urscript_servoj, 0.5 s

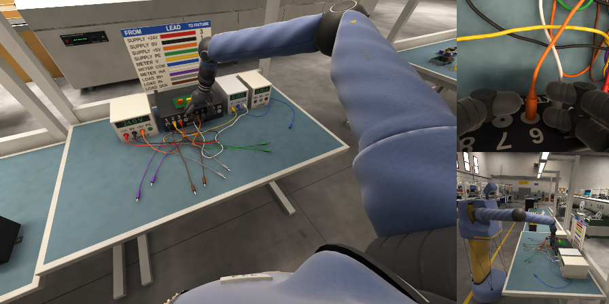R joints 100 26 -112 82 -59 16 51, 910 -66 51, 6 26 -96, -16 95 25, 23, tips 0 -24 159, 15 22 160, -15 22 160. Torso joints 675. Base. Head -15 48. Camera 134 -25 639, 64 -17 -75, -26 -97 0
servoj([1.7475, 0.4535, -1.9532, 1.4390, -1.0263, 0.2837, 0.8886])
rq_move(216)
set_thumb([0.000, -0.024, 0.159])
set_index([0.015, 0.022, 0.160])
set_middle([-0.015, 0.022, 0.160])
set_torso([0.675])
set_base([0.000, 0.000, 0.0000])
set_head([-0.2601, 0.8370])

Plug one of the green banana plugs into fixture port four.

servoj([1.7879, 0.5193, -1.9238, 1.5408, -1.0786, 0.2496, 0.9950])
rq_move(218)
set_index([0.015, 0.021, 0.161])
set_base([0.000, 0.000, 0.0002])
